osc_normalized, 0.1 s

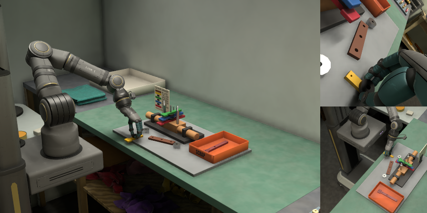R 359 -39 32, 0 0 -100, 1 -100 0, 18, tips 12 23 104, 21 54 106, 6 54 105. Base. Camera -522 -1301 711, 59 73 -34, 78 -63 -1

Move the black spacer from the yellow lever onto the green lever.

[0.037, -0.014, 0.056, -0.002, -0.001, -0.042, 0.92, 0.000, 0.000, 0.000, 0.000, 0.000, 0.000, 0.000, 0.000, 0.000, 0.000, 0.000, 0.000]
